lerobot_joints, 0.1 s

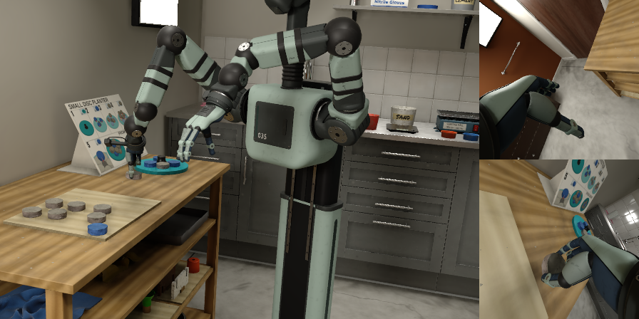R joints 138 13 -9 121 42 -24 96, 326 -427 89, -1 1 -100, -59 -81 0, 29, tips 13 11 104, 13 66 105, 5 37 54, -8 35 48. L joints 146 17 54 107 56 -9 -3, 516 85 278, 0 0 -100, -100 0 0, 81, tips 13 10 103, 18 -89 104, 3 -89 105, -11 -90 102. Torso joints 723. Base. Camera 1334 951 549, -73 -65 -23, -68 73 6
{"right_j1.pos": 137.6, "right_j2.pos": 13.3, "right_j3.pos": -8.7, "right_j4.pos": 121.1, "right_j5.pos": 42.2, "right_j6.pos": -24.1, "right_j7.pos": 96.1, "right_grip.pos": 35, "right_thumb_x.pos": 12.9, "right_thumb_y.pos": 10.5, "right_thumb_z.pos": 104.4, "right_index_x.pos": 12.6, "right_index_y.pos": 66.4, "right_index_z.pos": 105.3, "right_middle_x.pos": 5.4, "right_middle_y.pos": 37.0, "right_middle_z.pos": 53.6, "right_ring_x.pos": -8.3, "right_ring_y.pos": 35.2, "right_ring_z.pos": 47.9, "left_j1.pos": 145.7, "left_j2.pos": 17.4, "left_j3.pos": 54.1, "left_j4.pos": 107.1, "left_j5.pos": 56.4, "left_j6.pos": -8.7, "left_j7.pos": -3.5, "left_grip.pos": 100, "left_thumb_x.pos": 12.6, "left_thumb_y.pos": 10.3, "left_thumb_z.pos": 103.3, "left_index_x.pos": 17.8, "left_index_y.pos": -89.0, "left_index_z.pos": 104.3, "left_middle_x.pos": 3.4, "left_middle_y.pos": -89.5, "left_middle_z.pos": 105.3, "left_ring_x.pos": -10.6, "left_ring_y.pos": -90.1, "left_ring_z.pos": 102.1, "t1.pos": 723.1, "forward.pos": 0.0, "left.pos": 0.0, "turn_left.pos": 0.0}

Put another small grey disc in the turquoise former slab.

{"right_j1.pos": 140.0, "right_j2.pos": 18.5, "right_j3.pos": -16.1, "right_j4.pos": 123.4, "right_j5.pos": 41.4, "right_j6.pos": -19.8, "right_j7.pos": 93.1, "right_grip.pos": 17, "right_thumb_x.pos": 13.8, "right_thumb_y.pos": 27.8, "right_thumb_z.pos": 101.6, "right_index_x.pos": 14.9, "right_index_y.pos": 48.5, "right_index_z.pos": 102.1, "right_middle_x.pos": 5.4, "right_middle_y.pos": 37.8, "right_middle_z.pos": 53.0, "right_ring_x.pos": -8.3, "right_ring_y.pos": 35.8, "right_ring_z.pos": 46.6, "left_j1.pos": 145.7, "left_j2.pos": 17.4, "left_j3.pos": 54.1, "left_j4.pos": 107.1, "left_j5.pos": 56.4, "left_j6.pos": -8.7, "left_j7.pos": -3.5, "left_grip.pos": 100, "left_thumb_x.pos": 12.6, "left_thumb_y.pos": 10.3, "left_thumb_z.pos": 103.3, "left_index_x.pos": 17.8, "left_index_y.pos": -89.0, "left_index_z.pos": 104.3, "left_middle_x.pos": 3.4, "left_middle_y.pos": -89.5, "left_middle_z.pos": 105.3, "left_ring_x.pos": -10.6, "left_ring_y.pos": -90.1, "left_ring_z.pos": 102.1, "t1.pos": 723.1, "forward.pos": 0.0, "left.pos": 0.0, "turn_left.pos": 0.0}
